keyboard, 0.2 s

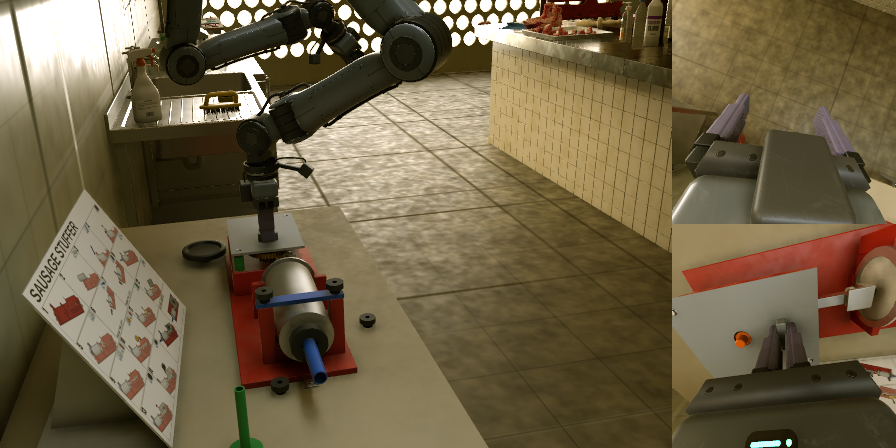R -159 522 1282, 0 100 0, 20 0 -98, 12. L 63 296 1874, 55 77 33, 41 10 -91, 94. Base. Camera 643, -1 37 93, 100 4 0

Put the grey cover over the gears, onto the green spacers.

R> f5 x12
